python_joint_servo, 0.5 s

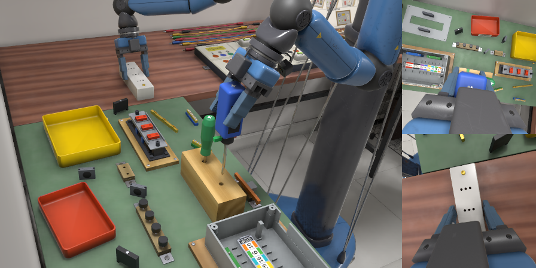R joints 25 24 56 21 -94 -125, 505 -329 40, -7 42 -91, 99 14 0, 64. L joints 10 -9 136 1 -97 -2, 445 278 256, 50 7 -86, 13 -99 -1, 46. Torso joints 788. Base. Camera 738 907 684, -30 -76 -57, -95 31 8
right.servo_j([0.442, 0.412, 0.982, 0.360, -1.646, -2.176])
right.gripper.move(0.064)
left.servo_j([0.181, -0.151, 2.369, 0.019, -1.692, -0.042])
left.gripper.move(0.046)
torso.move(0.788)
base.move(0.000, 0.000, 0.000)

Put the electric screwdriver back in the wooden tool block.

right.servo_j([0.442, 0.409, 0.987, 0.361, -1.647, -2.175])
right.gripper.move(0.072)
left.servo_j([0.181, -0.151, 2.373, 0.019, -1.695, -0.041])
left.gripper.move(0.036)
